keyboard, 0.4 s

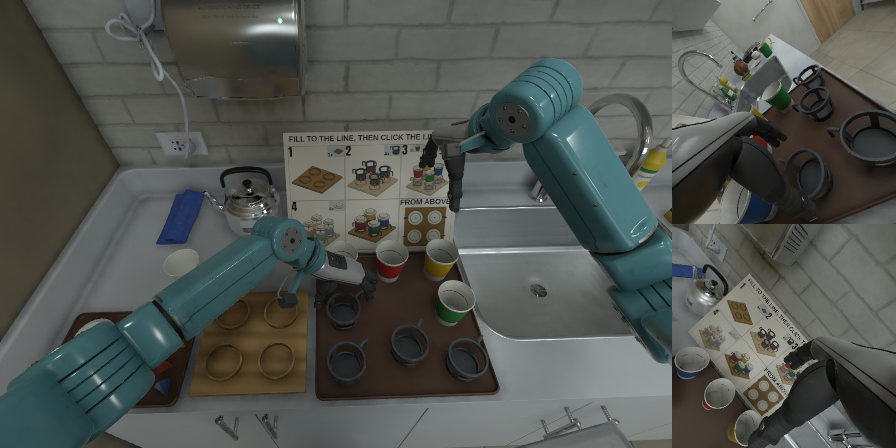R 179 366 441, 0 100 0, -21 0 98, 96, tips 15 -12 123, 21 106 124, 4 106 125. L 15 586 342, 0 100 0, -98 0 -21, 90, tips 15 5 125, 24 -99 125, 7 -100 126. Base. Head -12 47. Camera 677, 0 73 68, 100 0 0

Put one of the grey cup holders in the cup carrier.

L> d1 f8
